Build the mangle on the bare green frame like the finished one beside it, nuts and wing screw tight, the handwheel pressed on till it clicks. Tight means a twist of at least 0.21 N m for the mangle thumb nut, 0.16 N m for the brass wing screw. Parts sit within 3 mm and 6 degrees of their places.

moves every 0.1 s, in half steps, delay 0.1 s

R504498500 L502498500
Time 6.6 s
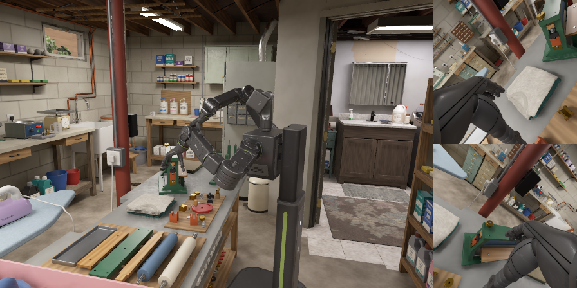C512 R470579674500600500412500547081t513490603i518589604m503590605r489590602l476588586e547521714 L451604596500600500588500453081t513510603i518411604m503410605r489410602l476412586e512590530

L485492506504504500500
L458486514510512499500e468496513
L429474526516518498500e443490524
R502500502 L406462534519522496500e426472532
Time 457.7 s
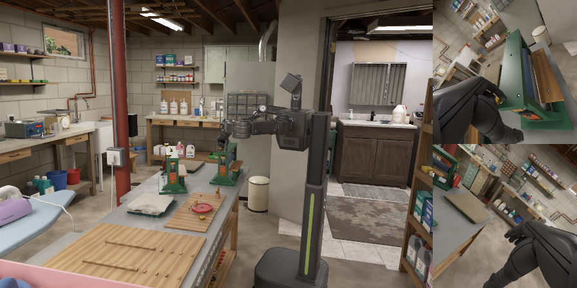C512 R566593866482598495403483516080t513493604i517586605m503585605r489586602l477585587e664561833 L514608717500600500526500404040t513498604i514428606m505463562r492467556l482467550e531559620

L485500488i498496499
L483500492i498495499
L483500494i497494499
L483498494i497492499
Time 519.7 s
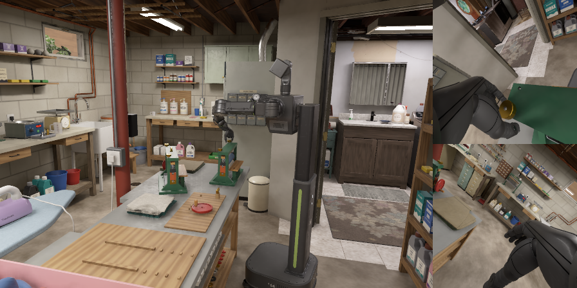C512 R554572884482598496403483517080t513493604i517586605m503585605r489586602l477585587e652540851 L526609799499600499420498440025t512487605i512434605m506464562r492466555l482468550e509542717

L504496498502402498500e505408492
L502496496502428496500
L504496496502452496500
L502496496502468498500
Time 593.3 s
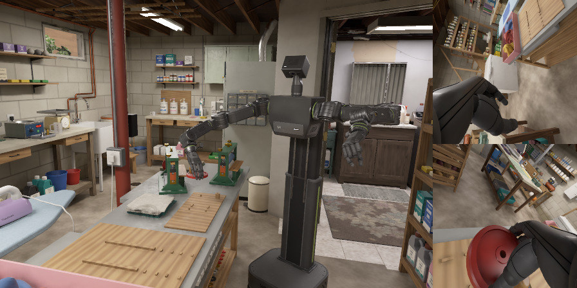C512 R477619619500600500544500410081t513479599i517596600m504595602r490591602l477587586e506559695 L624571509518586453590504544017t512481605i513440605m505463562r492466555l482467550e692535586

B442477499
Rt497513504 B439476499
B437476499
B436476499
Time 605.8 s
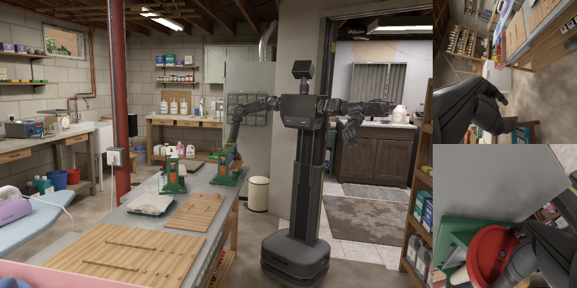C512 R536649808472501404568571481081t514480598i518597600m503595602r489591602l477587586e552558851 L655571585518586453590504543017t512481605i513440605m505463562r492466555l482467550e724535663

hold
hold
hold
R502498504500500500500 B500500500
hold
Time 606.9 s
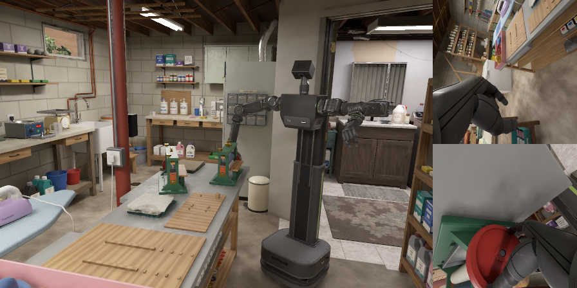C512 R536649808472500404568571480081t515481599i518598600m503596602r489591602l477587586e552558851 L655571585518586453590504543017t512481605i513440605m505463562r492466555l482467550e725535663

Rt496518505r501495501
R502500502t499510504i499491504m500496501r501497501
Rt500501500i500499500m500499500r500500501l500501500
Rt500499499i500501499m500501499r500501500
Rt499499499i500501499m500502499r500502499l500501499
Rt498498499i500502499m500502498r500502498l500502499
Rt497498498i500502498m500503498r500503498l500503498
Rt499493495i500507494m500508494r500510493l500508494
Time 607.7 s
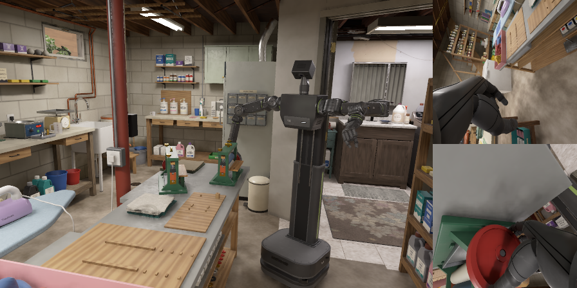C512 R536649808472501404568571481081t515478598i519600598m503598601r489594601l477588586e552558851 L655571585518586453590504543017t512481605i513440605m505463562r492466555l482467550e725535663

Rt497494494m500508494r500513491l499511491
Rt500496497i499504497r501510492l498513489
Rt500500499
hold
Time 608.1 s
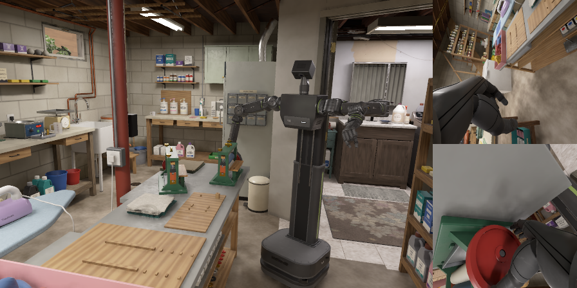C512 R536649808472501404568571481081t512471592i518607593m503606594r489606592l476598578e552558851 L655571585518586453590504543017t512481605i513440605m505463562r492466555l482467550e725535663

hold
hold
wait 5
R508500523502498498500
R517502548
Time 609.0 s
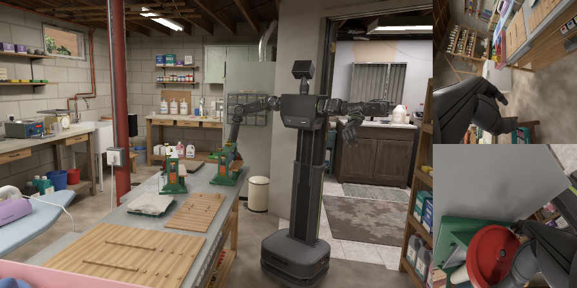C512 R536649808472501404568571481081t513472592i518606593m503607594r490607591l475602574e552558851 L655571585518586453590504543017t512481605i513440605m505463562r492466555l482467550e725535663

R522502573
R524502579
R518500560
R510500535
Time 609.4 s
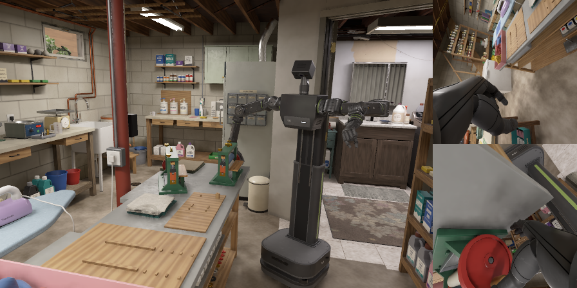C512 R539649819473502404569571482081t513472592i518606593m503607594r490607591l475602574e553559852 L655571585518586453590504543017t512481605i513440605m505463562r492466555l482467550e725535663

hold
hold
hold
hold
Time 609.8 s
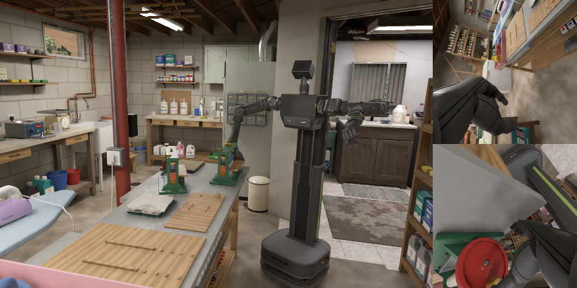C512 R540649821473502404569571482081t513472592i518606593m503607594r490607591l475602574e554559852 L655571585518586453590504543017t512481605i513440605m505463562r492466555l482467550e724535663

hold
R506490521
R512476540
R516448558
R519426564
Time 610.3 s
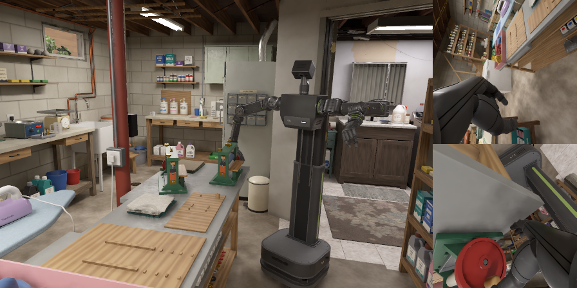C512 R540648824473502404568571482081t513472592i518606593m503607594r490607591l475602574e554558853 L655571585518586453590504543017t512481605i513440605m505463562r492466555l482467550e724535663

R516418558
R513422546
R510428535
R509428531e516438520 Le500500498
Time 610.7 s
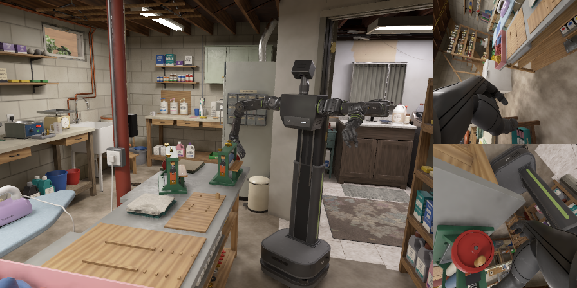C512 R543636833472502404568571482081t513472592i518606593m503607594r490607591l475602574e555548857 L655571585518586453590504543017t512481605i513440605m505463562r492466555l482467550e724535663

R508420535e535428534
R512416540e555428546
R515436532e552446540
R512464519
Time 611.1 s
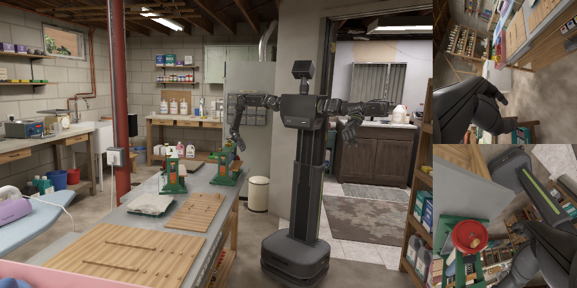C512 R543624838473502404568571483081t513472592i518606593m503607594r490607591l475602574e559536861 L655571585518586453590504543017t512481605i513440605m505463562r492466555l482467550e724535663

hold
hold
hold
hold
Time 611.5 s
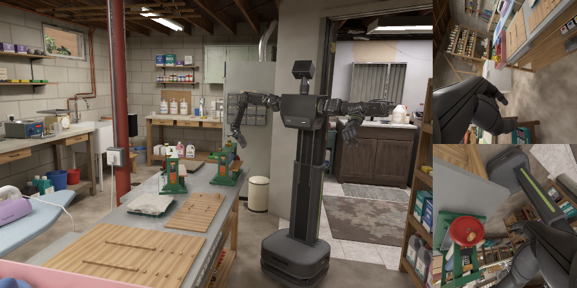C512 R545619841473502404568571482081t513472592i518606593m503607594r490607591l475602574e563533864 L655571585518586453590504543017t512481605i513440605m505463562r492466555l482467550e724535663

hold
hold
hold
hold
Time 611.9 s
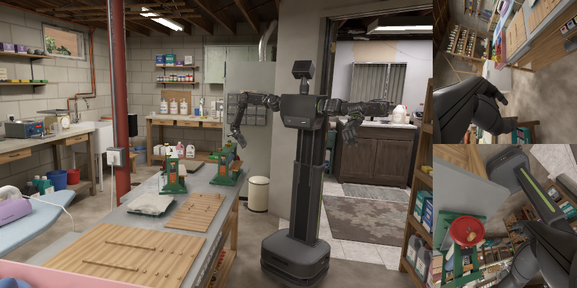C512 R545619841473502404568571482081t513472592i518606593m503607594r490607591l475602574e563533864 L655571585518586453590504543017t512481605i513440605m505463562r492466555l482467550e724535663

hold
hold
hold
hold
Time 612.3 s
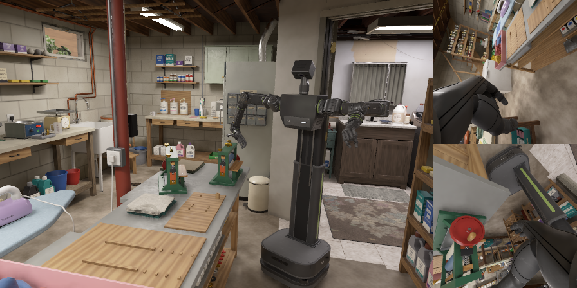C512 R545619841473502404568571482081t513472592i518606593m503607594r490607591l475602574e563533864 L655571585518586453590504543017t512481605i513440605m505463562r492466555l482467550e724535663

done
